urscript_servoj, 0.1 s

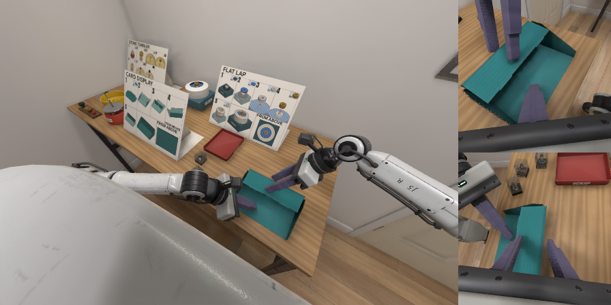R joints 68 23 -81 83 -85 67 -29, 454 36 874, -15 51 -85, 98 -7 -21, 56. L joints 15 50 -55 129 -148 52 12, 365 70 818, 39 -53 -75, -81 -59 0, 0. Torso joints 391. Base. Head 29 49. Camera 137 38 1357, 57 32 -75, 49 -87 0
servoj([1.1931, 0.3999, -1.4153, 1.4560, -1.4794, 1.1643, -0.5096]) # right
rq_move(142) # right
servoj([0.2700, 0.8752, -0.9549, 2.2563, -2.5760, 0.9062, 0.2064]) # left
rq_move(255) # left
set_torso([0.391])
set_base([0.000, 0.000, 0.0000])
set_head([0.5094, 0.8542])

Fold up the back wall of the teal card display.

servoj([1.1767, 0.3953, -1.4253, 1.4473, -1.4930, 1.1487, -0.5169]) # right
rq_move(154) # right
servoj([0.2738, 0.8648, -0.9631, 2.2368, -2.5718, 0.9170, 0.2021]) # left
set_base([0.000, 0.000, -0.0001])
